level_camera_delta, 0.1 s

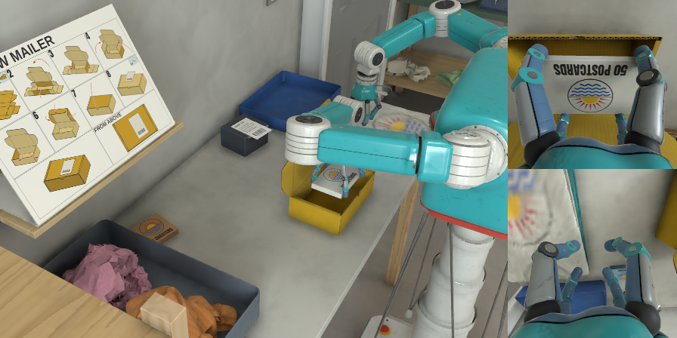R 351 936 1564, 0 100 -1, -99 0 -14, 50, tips 0 -32 123, 32 0 123, 0 32 123, -32 0 123. L 237 955 1266, -3 100 -1, 23 -1 -97, 124, tips 0 76 122, 78 0 119, 0 -62 123, -64 0 124. Base. Camera 1868, 1 59 81, 100 -1 0

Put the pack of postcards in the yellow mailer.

R500500500t500501500i500500500m500501500r500500500 L499507505500500500485t499486505i485497505m497526501r524497503
